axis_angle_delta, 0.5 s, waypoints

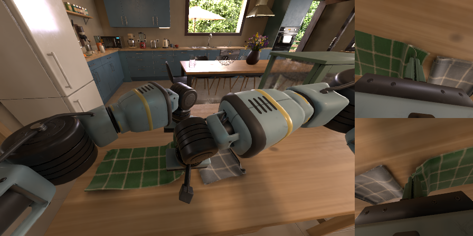R 458 -62 849, 32 3 -95, 2 100 4, 2. L 577 -57 850, 0 10 -100, -2 -100 -10, 2. Base. Head -8 35. Camera 234 -12 1215, 81 -11 -57, -14 -99 0

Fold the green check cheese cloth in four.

right position: 0.0 0.2 0.6; rotation: -0.95 -0.28 0.16 0.3; gripper: 0.4
left position: 0.0 0.0 0.6; rotation: -0.98 0.19 -0.02 0.6; gripper: 0.2
base: 0.0 0.0 0.0
head: 0.0 0.1
